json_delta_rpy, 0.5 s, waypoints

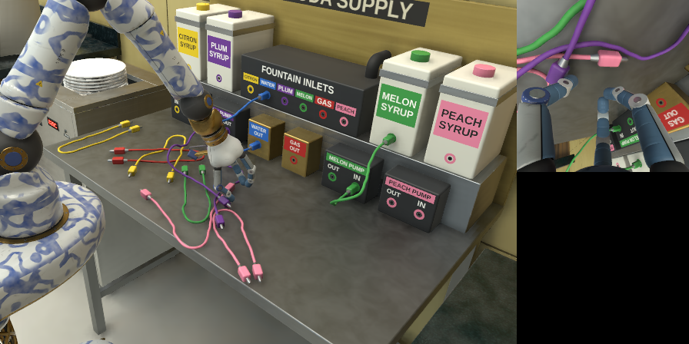R 520 -182 44, 40 -23 -89, 91 -4 42, 30, tips 0 -49 148, 8 5 146, -8 5 147. Base. Camera -226 -868 648, 66 57 -49, 67 -74 4

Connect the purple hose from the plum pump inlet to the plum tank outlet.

{"arm": {"position": {"x": -1.0, "y": -0.3, "z": 18.5}, "rotation": {"roll": 0.0, "pitch": -0.2, "yaw": 0.0}, "thumb": {"thumb_x": 0.0, "thumb_y": -0.6, "thumb_z": 0.6}, "index": {"index_x": -0.1, "index_y": 0.0, "index_z": 0.1}, "middle": {"middle_x": 0.0, "middle_y": 0.1, "middle_z": 0.0}}, "base": {"forward": 0.2, "left": 0.0, "turn_left": 0.0}}
